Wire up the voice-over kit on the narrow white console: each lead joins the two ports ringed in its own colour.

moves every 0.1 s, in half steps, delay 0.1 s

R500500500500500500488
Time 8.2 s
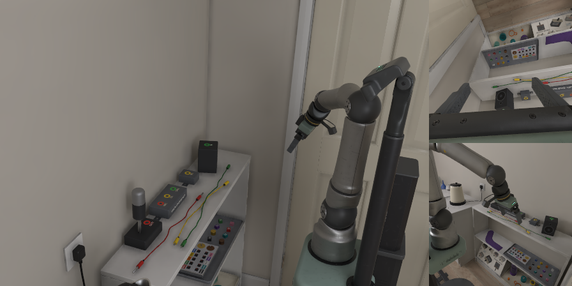C526 R586707674468590528448507415110e610626572

R494504500504502501500
R484508499507506504479
R470512497515510506500
R452518499520516510488
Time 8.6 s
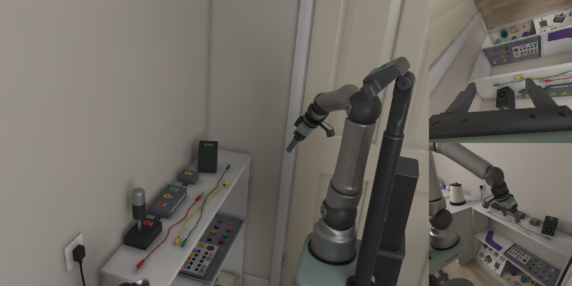C526 R583709674467588532445510417088e611626571

R435522500523518513500
R426524504527520516489
R419522506526522518500
R412520508524522519488
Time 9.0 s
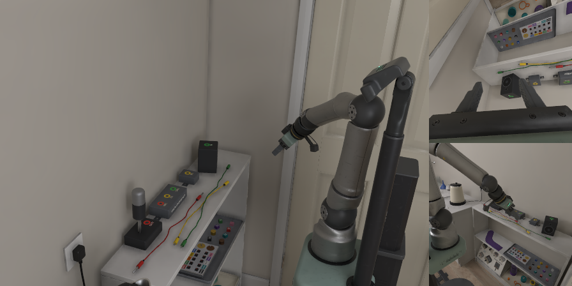C526 R569714674464577553432518429065e611626566

R421520506520518518500
R441518504515514515500
R452514501511512512500
R452512501509512511489
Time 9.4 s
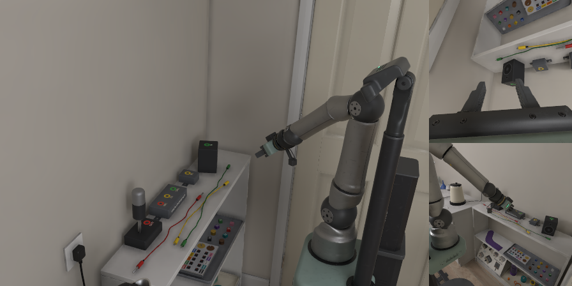C526 R553718676463564567421517441053e613626574

R440518499511514513500
R422528496511520520488
R410538493510526524500
R412542489506528523500
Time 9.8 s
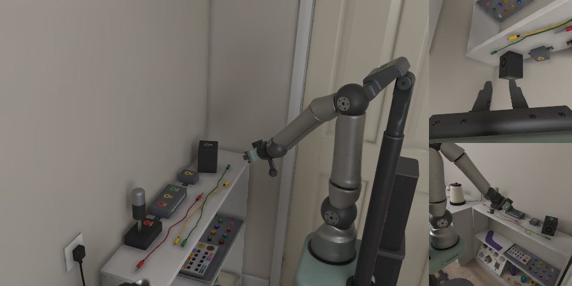C526 R538723675466555577412511453030e605626584

R415544486498528520500
R419546485493530519500
R424548482489530518500e416530538
R427550479484528512500e425532535
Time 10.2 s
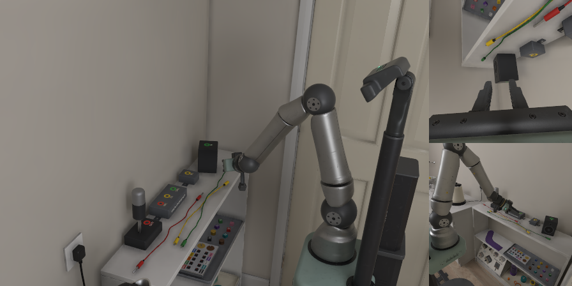C526 R520733672476552582403496475030e584630595

R431548480479528508500
R431548478477528506500
R437548480477528502500
R441548481475528499500
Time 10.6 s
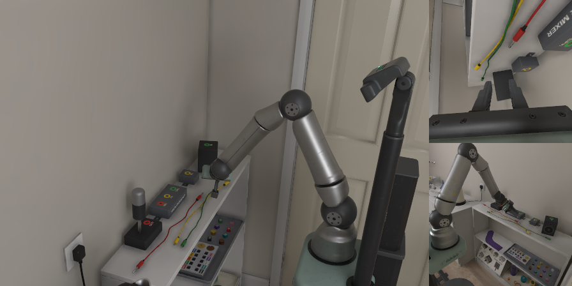C526 R504744667491564577401488498030e567637602

R451544484475528499500
R462542487476526497500
R475538493476526495500
R484532497477526493500
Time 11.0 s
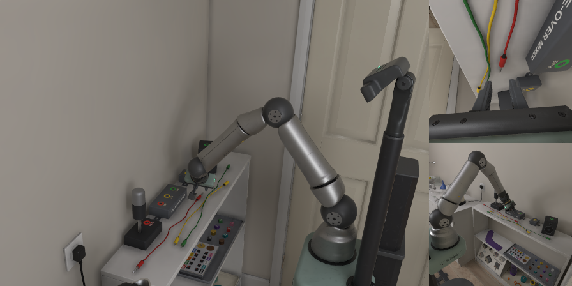C526 R494754663508577564403492521030e555647608

R491524502481520494500
R498518501487514496500
R502510501492508498500
hold
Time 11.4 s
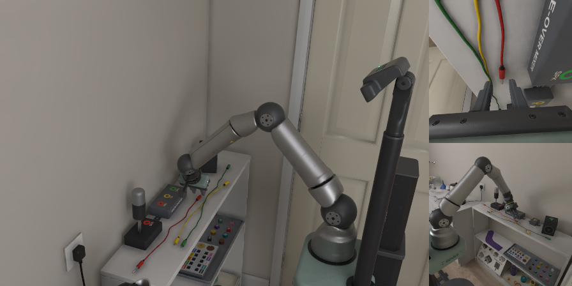C526 R493759663519584551407500536030e550654614

hold
R498500501500500500491
R497504503
R498508506
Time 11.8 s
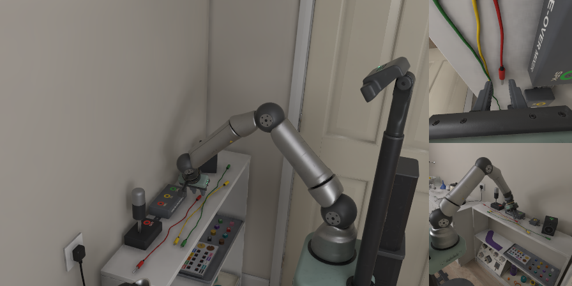C526 R493759664520584551407500536021e550654615

R498514508
R498518508502502501500
R498520506
R499518502
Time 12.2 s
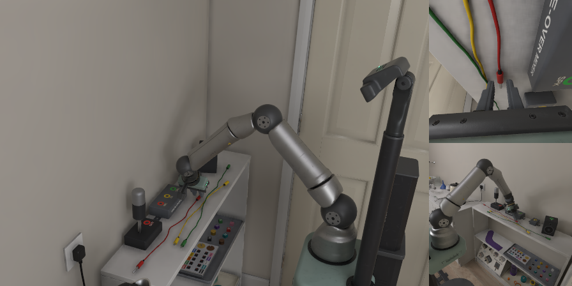C526 R492763665520584551407500537021e548656616

R500516500
R500512500
R500508500
hold
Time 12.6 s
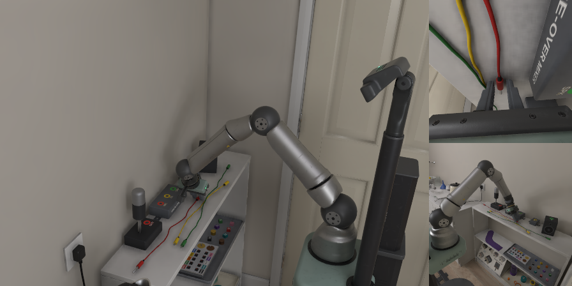C526 R492766665520584551407500537021e547658617

R500502500
R500500500500500500479
hold
hold
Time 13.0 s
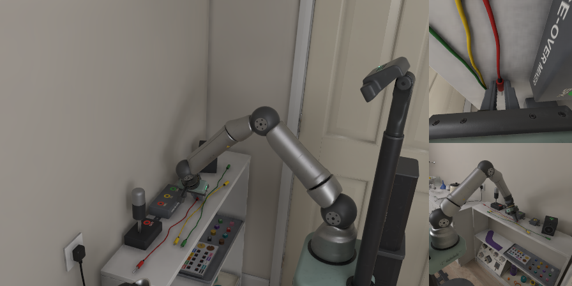C526 R492766665520584551407500537012e546658617

hold
hold
R499498502501494498500
R499496502499486496500
R498492499500478494500
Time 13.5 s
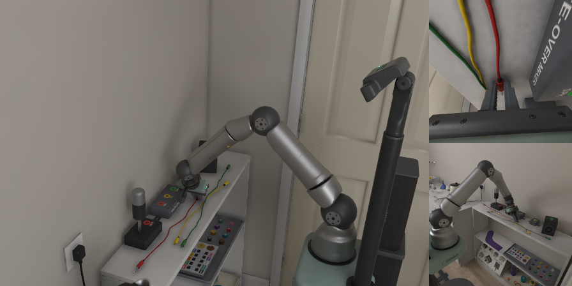C526 R492766665519583552406501534011e547658617

R498488499503470490500
R498486499503466488500
R496484499503464488500
R496480499504464487500
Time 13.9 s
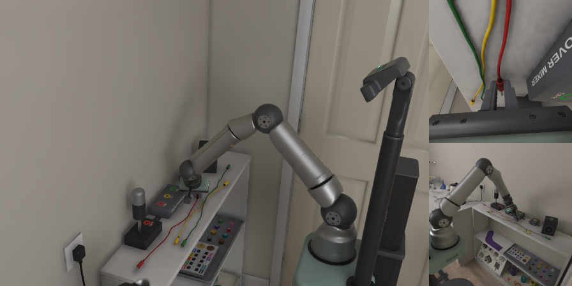C526 R491763665513581557401508511011e549655615

R494480498506464487500
R494480498506466487500
R494480498506466485500
R494480498507466483500
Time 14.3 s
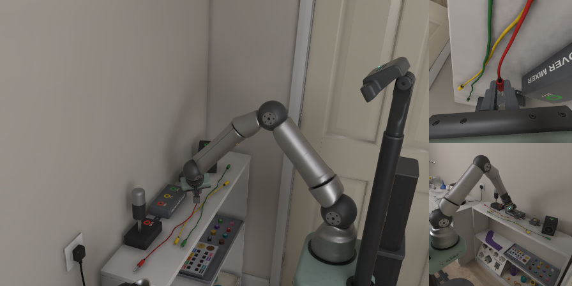C526 R490759665505578562403518485011e552652613

R495480496507466483500
R493480496507468483500
R491482495509468484500
R491484495509468484500
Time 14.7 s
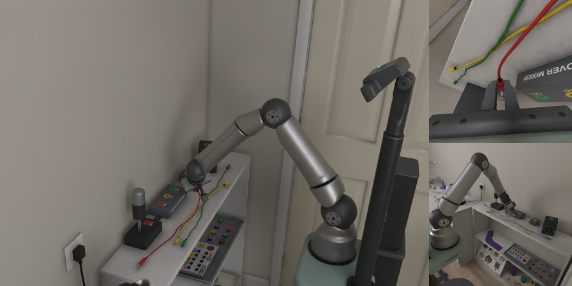C526 R489754664498574567413532462011e554649611

R491484493509468482500
R490484493509468482500
R488484492509468482500
R489486495509468482500
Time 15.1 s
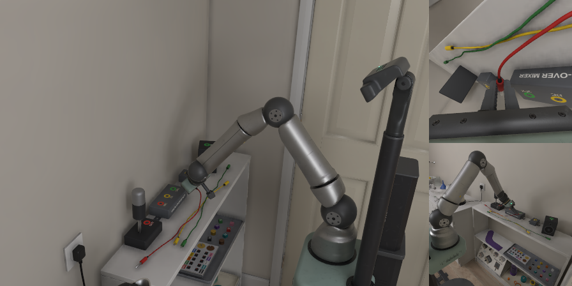C526 R487751663490570571430546445011e556647609

R489488495510470480500
R488488492510470480500
R486490492512470481500
R486490492512470481500
